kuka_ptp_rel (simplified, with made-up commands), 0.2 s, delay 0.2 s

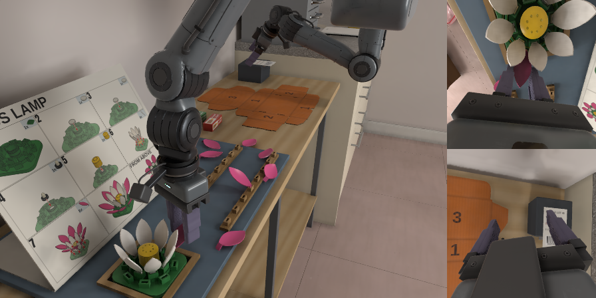R joints -5 3 -1 123 30 -79 -51, 494 -309 133, 60 -11 -79, 27 -90 33, 94. L joints 7 109 -69 97 -28 14 -17, 171 667 60, -1 -3 -100, 95 -31 0, 30. Torso joints 437. Base. Camera -158 1121 512, 43 -78 -46, -88 -48 0

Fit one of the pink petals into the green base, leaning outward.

L: GRIP(43.5)
